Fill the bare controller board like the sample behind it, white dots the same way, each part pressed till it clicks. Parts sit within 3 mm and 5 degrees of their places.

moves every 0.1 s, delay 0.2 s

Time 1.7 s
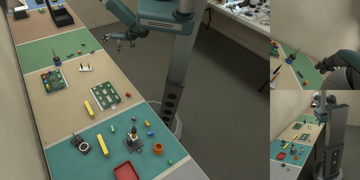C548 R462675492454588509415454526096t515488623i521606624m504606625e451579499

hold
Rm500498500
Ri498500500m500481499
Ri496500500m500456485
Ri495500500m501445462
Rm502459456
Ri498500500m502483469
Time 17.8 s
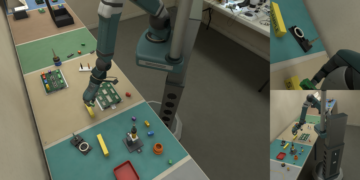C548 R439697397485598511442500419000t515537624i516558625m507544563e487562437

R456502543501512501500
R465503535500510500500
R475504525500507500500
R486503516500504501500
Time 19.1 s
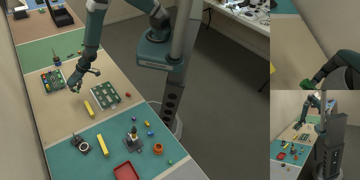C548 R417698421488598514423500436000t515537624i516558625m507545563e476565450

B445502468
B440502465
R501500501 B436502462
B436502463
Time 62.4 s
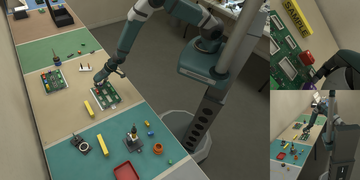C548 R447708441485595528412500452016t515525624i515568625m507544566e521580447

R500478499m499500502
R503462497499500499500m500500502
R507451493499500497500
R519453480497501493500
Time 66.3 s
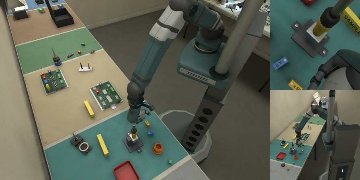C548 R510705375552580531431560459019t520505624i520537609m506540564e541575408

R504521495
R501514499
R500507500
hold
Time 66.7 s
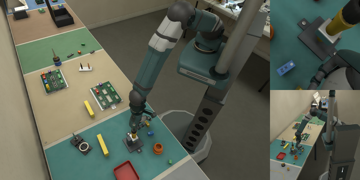C548 R512714372552580531432560459019t520504625i520537609m506540564e540581404

hold
hold
Rt498506500
Rt497506500
hold
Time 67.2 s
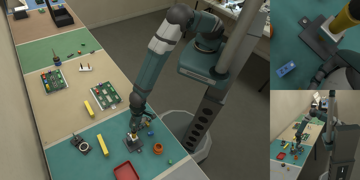C548 R512715372552580531432560459019t520504624i520537609m506540564e539582404

Rt499505500
Rt500505500
Rt500505500
Rt500505500
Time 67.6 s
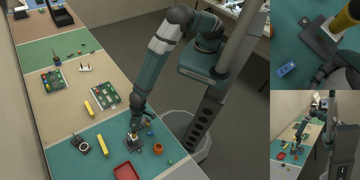C548 R512715372552580531432560459012t517511624i520537609m506540564e539582404

Rt501505500
Ri500499500
Rt502505500
hold
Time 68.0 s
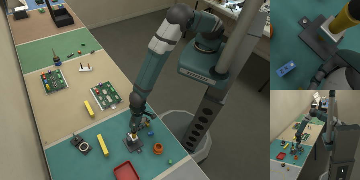C548 R512715372552580531432560459010t517514625i520537610m506540564e539582404

hold
R500500501500504500500
R499500502500509500500
R499501504500514500500
R499501505500519500500
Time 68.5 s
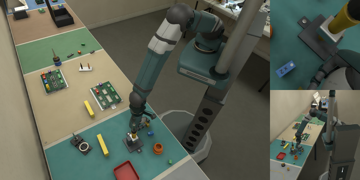C548 R512715372552580530431560460010t518514625i520537610m506540564e539582404

R500501506500524500500
R500501506500528500500
R500500507500530500500
R501500507500530500500
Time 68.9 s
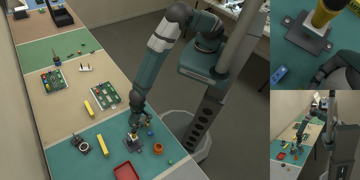C548 R512715373558580515423560480010t518514625i520536610m506540564e538581406

R502501506500530500500
R503501506500529500500
R504500506500529500500
R504500506500530500500
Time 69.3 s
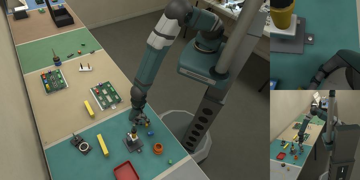C548 R512715375559580489422560516010t518514625i520536610m506540564e538579408

R505501505500530500500
R505501505500529500500
R505500504500529500500
R506500503500529500500
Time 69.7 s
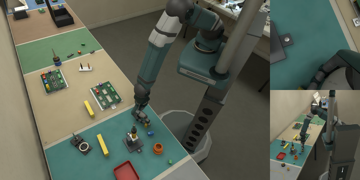C548 R513715377549580464436560548010t518514625i520536610m506540564e539577409

R507501502500529500500
R507501502500530500500
R507501501500530500500
R507500501500529500500
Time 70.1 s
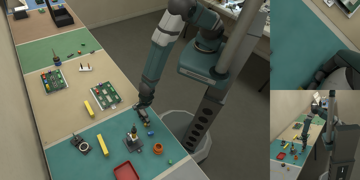C548 R515715377529580447462560570010t518514625i520536610m506540564e541575409

R506500500500529500500
R506501499500530500500
R507501498500530500500
R507500497500529500500
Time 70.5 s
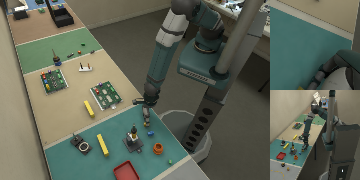C548 R517715378503580440495560580010t518514625i520537610m506540564e543573407

R505500497500526499500
R504501498500522499500
R503501498500516500500
R502501499500511500500
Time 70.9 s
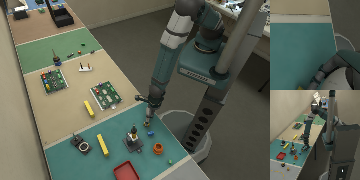C548 R518715377478580444529561574010t518514625i520537610m506540564e546573405

hold
R501500500
hold
hold
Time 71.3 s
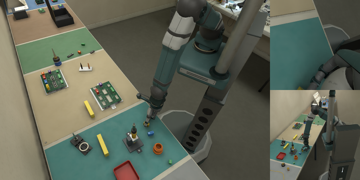C548 R519715376468580448541561568010t518514625i520536610m506540564e547573403

Rt502494500
hold
hold
Rt501495500i500501500
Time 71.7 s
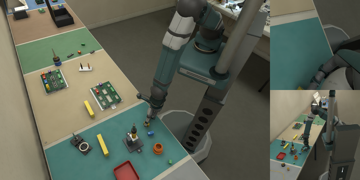C548 R519715376469580448541560568012t519511625i520536610m506540564e547573403

Rt500495500
Rt499497500
Rt499498500
Rt499498500
R500500500
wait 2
R500493500t496511500i495531516m501503510
R500486501
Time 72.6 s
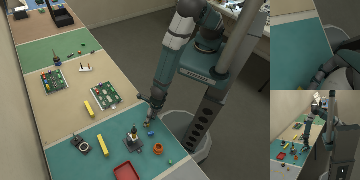C548 R519715376469580448541560568020t519503625i520537610m506540564e547573403

R500480501t497511499m500503508
R500477501t499512499
R500481500500497500500t500514498i501491498m500501500
R500487500499493501500t500507500i500501500m500500501
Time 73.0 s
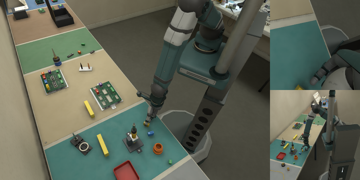C548 R519710377469580448541560568026t515513625i516566625m506543573e549569406

R498492500498485503500t500505500
R497494501497476504500t501511498i501492497m500500499
R497496501497471506500t500501500i500502500m500500499
R496497500496468508500
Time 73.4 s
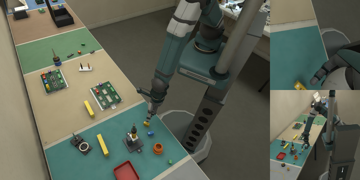C548 R519704376474578444532562572015t515524624i516566625m506543575e551564409

R496499500497467508500i499507502m500500501
R496499500499467509500
R497499499499467509500
R497499499500467510500
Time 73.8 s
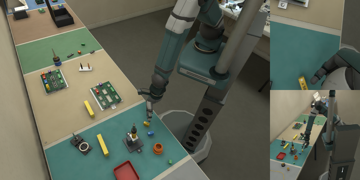C548 R518703376495574433491567574014t515526624i516567625m506543574e550563412

R497500499501468511500
R497500498501468511500
R497499497502468512500
R498499497503468512500
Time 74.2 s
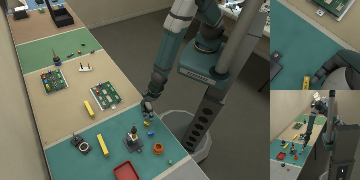C548 R518702375517575436448562559015t515526624i515568626m506543574e549563413

R498499498504468512500
R498499497504469513500
R499499497504469514500
R500499497505469514500
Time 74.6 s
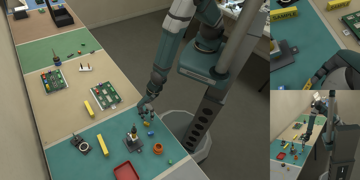C548 R517702375530582451417548528015t515526624i515568626m506543574e548563414

R500499496506469514500
R500499496506470514500
R500499496507470515500
R501500496507470515500
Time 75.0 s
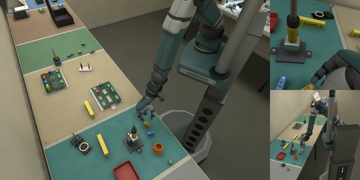C548 R516702374530591472405528489015t515526624i515568626m506543574e548563413

R502501496507471516500
R502501497507471516500
R502502497508472516500
R503505497508474516500
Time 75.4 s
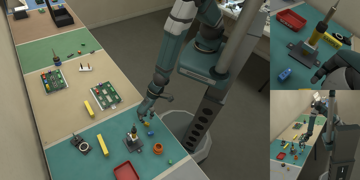C548 R516703374516598493414511450015t515526624i515568626m506543574e549564412

R502510498507478514500
R502515499505483511500
R501516499503491506500
R501514499
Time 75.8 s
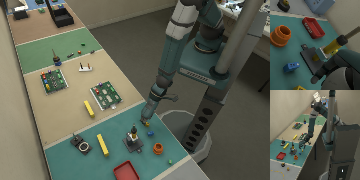C548 R516705373493600507438501422015t515526624i515568626m506543574e549566409

R501508500
hold
hold
R500500500t500505501i500494500
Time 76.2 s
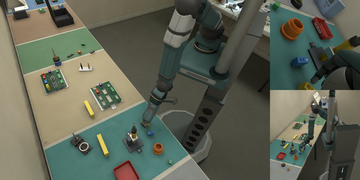C548 R516711373488599509444500417015t515526624i515568626m506543574e546571406

hold
Rt500505500i500494500
Rt500506500i500494500
Rt500506500i501494500
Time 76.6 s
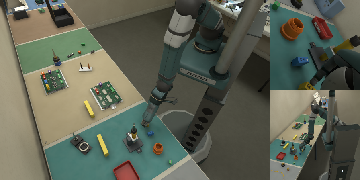C548 R516711373488599508444500417009t515529625i516563626m506543574e546571406

Rt500505500i501493500
Rt500502499i501497499
Rt501513495i502486494m500500498
Rt502525489i504476488m500500497
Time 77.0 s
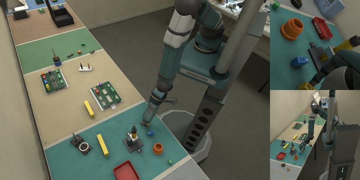C548 R516711373488599508444500417003t515533625i516558627m506543574e546571406

Rt504532485i506470484m500500497
R500499500m500500497
R499492501m500500497
R496485503500501500500m500500497
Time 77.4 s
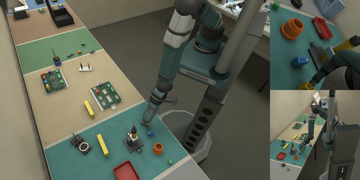C548 R516711373488599508444500417000t515535624i516557625m506544571e546571406

R482485510500505500500m500500497
R466489519500510500500
R453492525499513499500m500500497
R447493529499514499500
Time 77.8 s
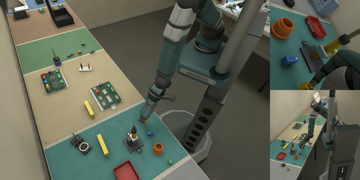C548 R511706376488599509440500420000t515536624i516557625m506544568e547568409

R446494531500514500500m500500497
R446494531500513500500
R445494531500513500500
R446493531499512500500m500501498
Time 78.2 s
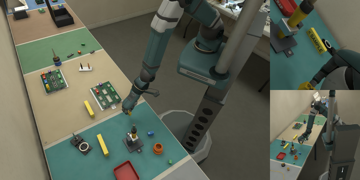C548 R489703387491599510425500434000t515536624i516557625m507544565e540567419

R448494531499511500500
R451495530500510500500
R457497525500508500500
R467501520499507500500
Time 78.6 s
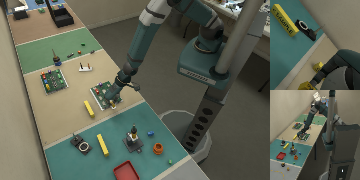C548 R467700400494599510415500448000t515536624i516557625m507545563e533570428

R481506512
R493510505500501501500
R499507502
hold
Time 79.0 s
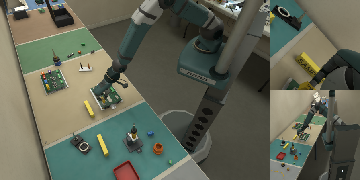C548 R455702406495599510411501455000t515536624i516557625m507545563e528575432

hold
hold
R501500499
R501501499501499500500
R501503500
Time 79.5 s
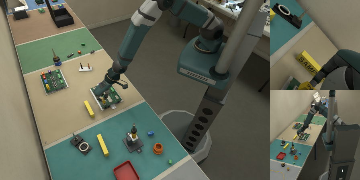C548 R455703407495599510411500455000t515536624i516557625m507545563e527576432

R500505500
R500505500
R500505500
R500504500
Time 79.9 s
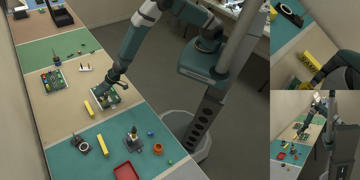C548 R455704407495599511411500454000t515536624i516557625m507545563e526577432

R500504500
hold
hold
R500502500500500500500
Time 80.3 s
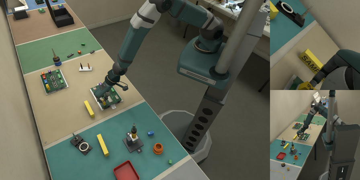C548 R455706407495599511411500454000t515536624i516557625m507545563e525578432

hold
Rt505535482i507466480
R501507500t507539478i509462476
R501513500t507540477i509462475
R500517500
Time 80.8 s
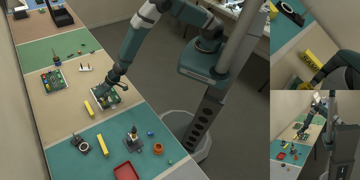C548 R455706407494599511411500454000t515536624i516557625m507545563e525578432

R500521500t506540477i509461475
R501521500
R501518500
R500509500
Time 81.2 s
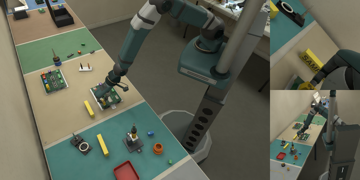C548 R455707406493599510411499454000t515535624i516555625m507545563e525580431

R500500500
R501499500
hold
hold
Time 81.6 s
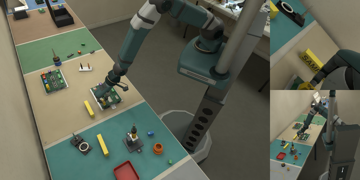C548 R455707407494599511411500454000t515535624i516556625m507545563e525579432

R500500500
Rt504532485i507469483
Rt501512496i502489496
Rt500499500i500501500
Rt500497500i500503500
Rt500496500i499505500
